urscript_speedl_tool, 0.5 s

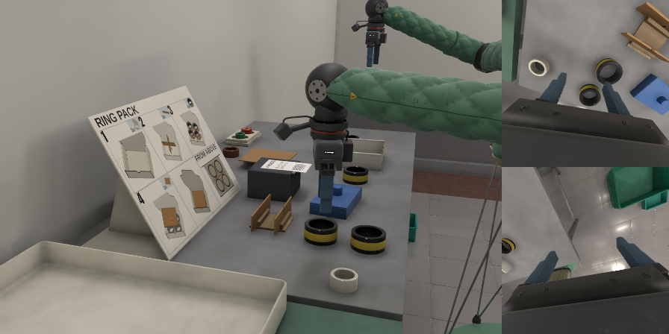R 487 208 2097, 0 100 0, 41 0 91, 110. L 141 343 913, 0 100 1, 8 -1 100, 68. Base. Camera 457, 0 29 96, 100 -1 0

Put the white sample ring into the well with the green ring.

speedl(in_tool([0.000, 0.000, 0.000, 0.00, 0.00, 0.00]), a=5) # right
rq_move(0) # right
speedl(in_tool([-0.047, -0.185, 0.018, 0.00, 0.00, 0.00]), a=5) # left
rq_move(98) # left
set_base([0.000, 0.000, 0.000])
